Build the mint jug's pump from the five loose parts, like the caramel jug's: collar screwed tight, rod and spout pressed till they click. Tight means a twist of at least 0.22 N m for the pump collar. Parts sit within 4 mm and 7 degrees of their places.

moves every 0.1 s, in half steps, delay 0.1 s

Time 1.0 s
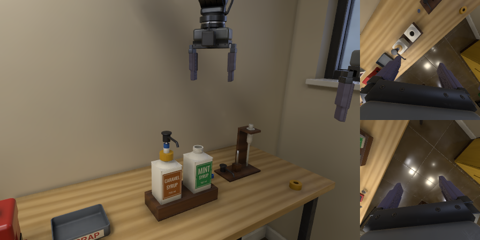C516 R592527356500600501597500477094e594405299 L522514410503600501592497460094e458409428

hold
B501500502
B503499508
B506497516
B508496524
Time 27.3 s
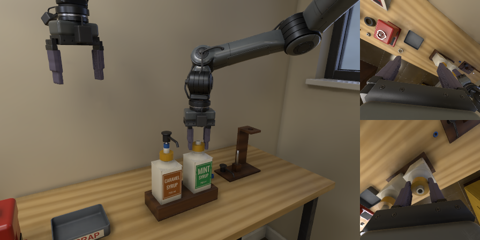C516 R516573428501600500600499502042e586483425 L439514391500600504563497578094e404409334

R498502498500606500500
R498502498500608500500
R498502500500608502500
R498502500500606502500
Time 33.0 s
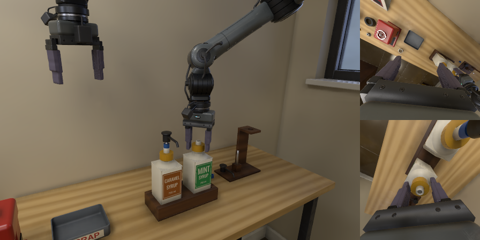C516 R516574427500600500405500531052e574458435 L439514391500600504563497578094e404409334

hold
hold
hold
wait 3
R500500500500526500500
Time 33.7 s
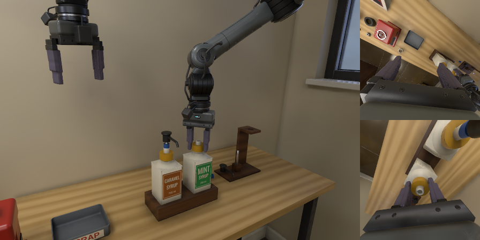C516 R516574427500600500405500531042e574458435 L439514391500600504563497578094e404409334

R500500500500554500500
R498500500500578500500
R498500500500596500500
R498500500500604500500
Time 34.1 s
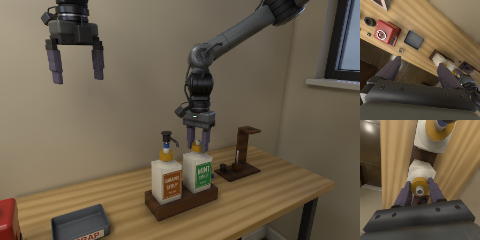C516 R516574427500600500423500563042e576462434 L439514391500600504563497578094e404409334

R500500500500606500500
R500500500502606500500
R498500500502606500500
R498500500500606500500
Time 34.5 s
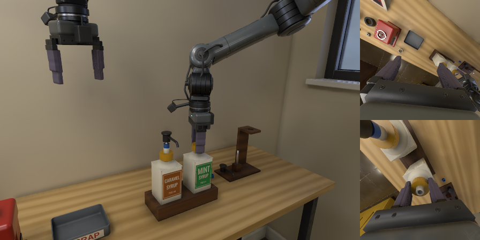C516 R516574428500600500492500600042e580469432 L439514391500600504563497578094e404409334

R500500500500606500500
R500500500500606500500
R500500500500606500500
R498500498500606500500
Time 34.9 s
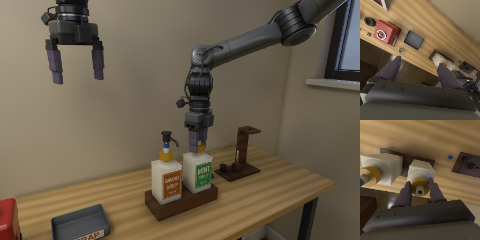C516 R516574428500600500568500574042e584476429 L439514391500600504563497578094e404409334

R498500498500606500500
R498500498500606500500
R498500498500606500500
R498500498500606500500
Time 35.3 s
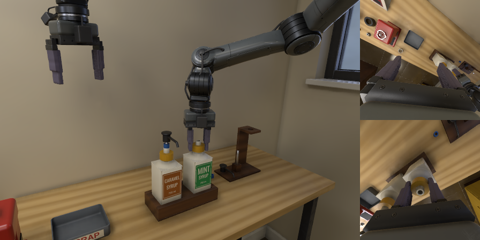C516 R516574428500600500600500501042e586483425 L439514391500600504563497578094e404409334

R498500498500606500500
R498500498500606500500
R498500498500606500500
R498500498500606500500
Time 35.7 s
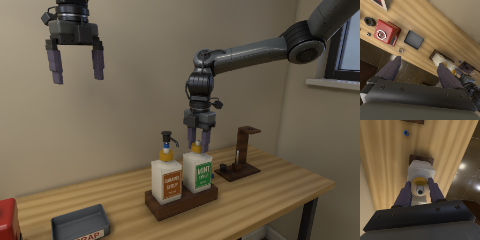C516 R517574428500600501569500428042e587488420 L439514391500600504563497578094e404409334

R496500498500606502500
R496500500498606502500
R496500500498606502500
R496500498500606500500
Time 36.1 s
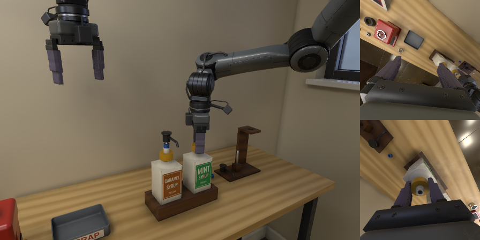C516 R517574428500600500495500400042e588494415 L439514391500600504563497578094e404409334

R496500498500606500500
R496500500500606502500
R496500500500602502500
R496500500500586502500
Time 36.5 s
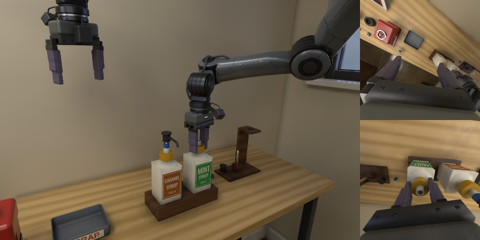C516 R517574427501600500424500435042e587499408 L439514391500600504563497578094e404409334

R496500500500564502500
R496500500500534502500
R496500500500510502500
hold
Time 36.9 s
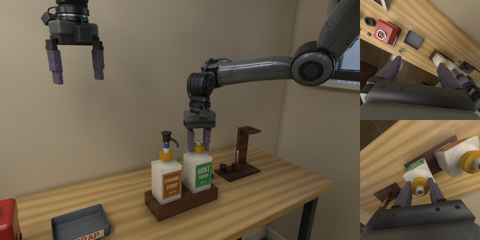C516 R517574427501600500402501479042e586501403 L439514391500600504563497578094e404409334

hold
R496500502500500502515
R496500502500500502510
hold
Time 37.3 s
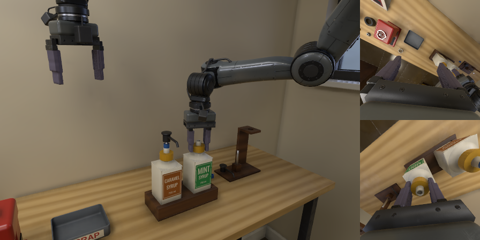C516 R517574427501600500402501480042e586502403 L439514391500600504563497578094e404409334

R498500500
R500500498500484500500
R500500498500462500500
R500498502500436500500
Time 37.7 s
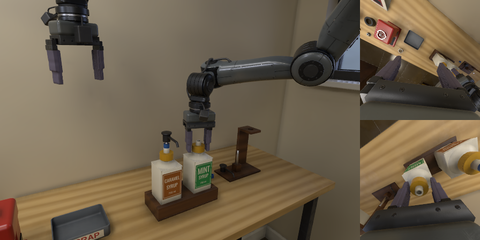C516 R516574427500600500404500472052e586501403 L439514391500600504563497578094e404409334

R502500502500410500500
R502500500500398500500
R500500500500396500500
R500500502500394500500
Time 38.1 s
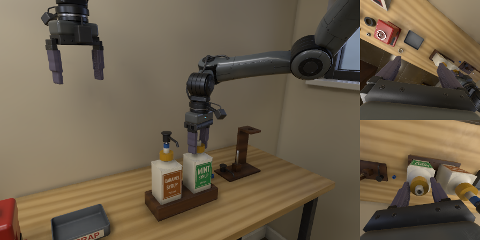C516 R516574427500600500444500417052e588498409 L439514391500600504563497578094e404409334

R500498502500394500500
R500498500500394500500
R500500500500394500500
R500500500500394498500
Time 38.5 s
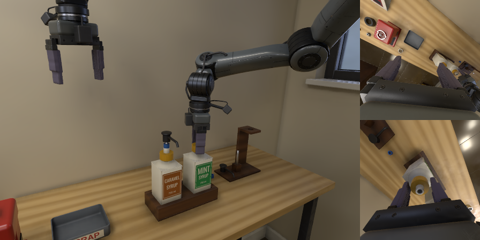C516 R516574428500600500522500402052e588493416 L439514391500600504563497578094e404409334

R498500500500394498500
R498500500500394500500
R500500500498394500500
R500500500500394500500
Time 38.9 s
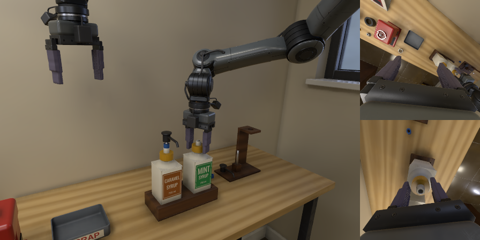C516 R516574428500600500586500449052e587487421 L439514391500600504563497578094e404409334

R498498500500394500500
R500500500500394500500
R498500500500394500500
R500500498498394500500
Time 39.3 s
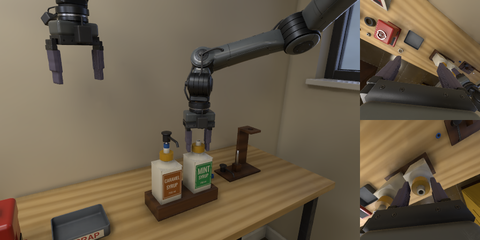C516 R516574428500600501596500528052e585481426 L439514391500600504563497578094e404409334

R500498498498394500500
R500500500500394500500
R500500500500396500500
R500500500500394500500
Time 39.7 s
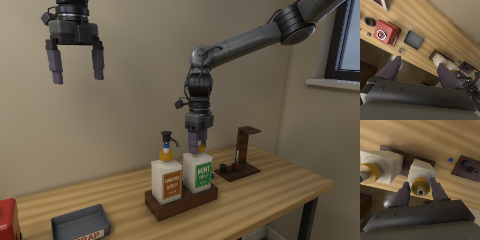C516 R516574428500600500545500589052e583475430 L439514391500600504563497578094e404409334

R500498500500394500500
R500500498500394500500
R500500498498394500500
R500500500498394500500
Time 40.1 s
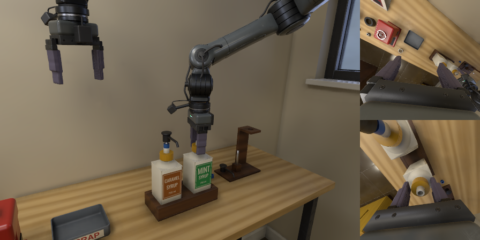C516 R516574427500600500466500594052e579468433 L439514391500600504563497578094e404409334

R500498500500394500500
R502500500500406500500
R502500500500426500500
R502500500500452500500
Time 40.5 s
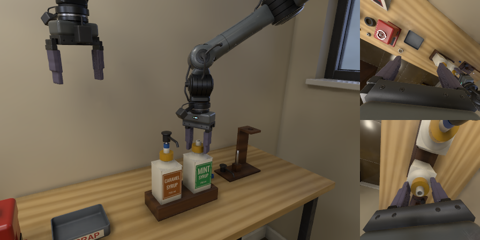C516 R516574427500600500411500545052e575460435 L439514391500600504563497578094e404409334

R500500500500478500500
hold
hold
R500500500500502500484
hold
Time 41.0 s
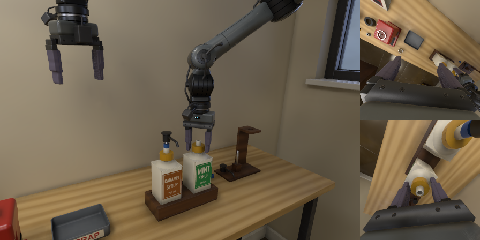C516 R516574427500600500405500531052e573458435 L439514391500600504563497578094e404409334

hold
hold
hold
hold
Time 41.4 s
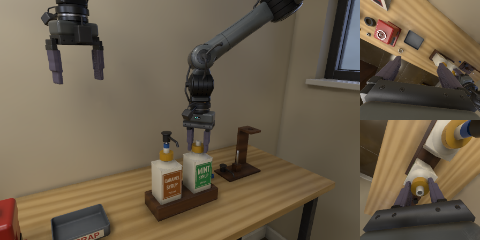C516 R516574427500600500405500531042e573458435 L439514391500600504563497578094e404409334

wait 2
R498500500500524500500
R498500500500550500500
R498500500500574500500
R498500500500592500500
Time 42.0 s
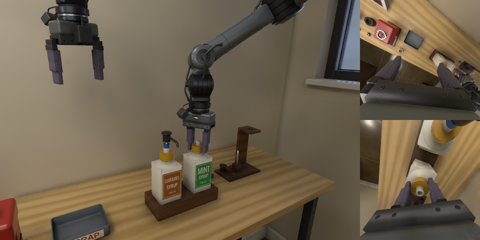C516 R516574427500600500416500555042e574460435 L439514391500600504563497578094e404409334

R498500500500598500500
R498500500500598500500
R498500500500600500500
R500500500500600500500
